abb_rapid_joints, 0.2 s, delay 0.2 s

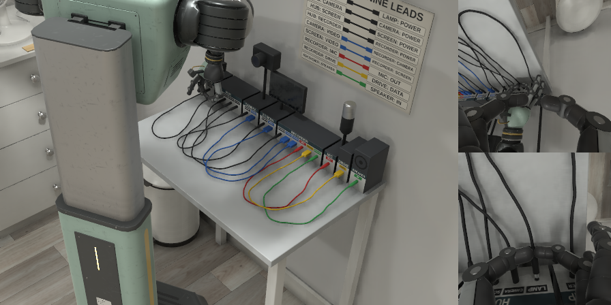R joints 72 -9 -113 32 -65 15 74, 578 4 33, -12 8 -99, 48 88 1, 0, tips 0 -11 129, 23 78 145, 0 7 131, -23 78 145. L joints 81 61 -109 114 -35 -8 -7, 507 184 161, 27 -45 -85, 79 61 -7, 15, tips 0 17 129, 23 -102 129, 0 -15 131, -23 -103 129. Torso joints 866. Base. Camera -1050 -670 1156, 75 27 -61, 36 -93 2
T_ROB_R: MoveAbsJ [71.7,-8.7,-113.5,31.7,-65.2,14.9,74.3], vmax, fine, tool0;
T_ROB_R: g_MoveTo 0.0;
T_ROB_R: Set_thumb [0.0,-10.7,129.1];
T_ROB_R: Set_index [23.0,77.8,145.2];
T_ROB_R: Set_middle [0.0,6.7,131.2];
T_ROB_R: Set_ring [-23.0,77.8,144.9];
T_ROB_L: MoveAbsJ [81.0,61.1,-108.8,113.7,-35.4,-8.2,-6.9], vmax, fine, tool0;
T_ROB_L: g_MoveTo 14.6;
T_ROB_L: Set_thumb [0.0,17.0,128.7];
T_ROB_L: Set_index [23.0,-102.3,129.2];
T_ROB_L: Set_middle [0.0,-15.3,130.6];
T_ROB_L: Set_ring [-23.0,-102.9,129.0];
Set_torso [866.1];
Set_base [0.0,0.0,0.0];

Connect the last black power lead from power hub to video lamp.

T_ROB_R: MoveAbsJ [71.5,-8.9,-114.0,30.1,-64.6,16.6,72.8], vmax, fine, tool0;
T_ROB_R: g_MoveTo 0.5;
T_ROB_R: Set_thumb [0.0,-4.4,125.5];
T_ROB_R: Set_index [23.0,77.2,144.7];
T_ROB_R: Set_middle [0.0,-3.3,125.2];
T_ROB_R: Set_ring [-23.0,78.0,144.8];
T_ROB_L: g_MoveTo 15.1;
T_ROB_L: Set_thumb [0.0,17.5,128.7];
T_ROB_L: Set_index [23.0,-102.9,128.5];
T_ROB_L: Set_middle [0.0,-15.4,130.5];
T_ROB_L: Set_ring [-23.0,-102.5,129.5];
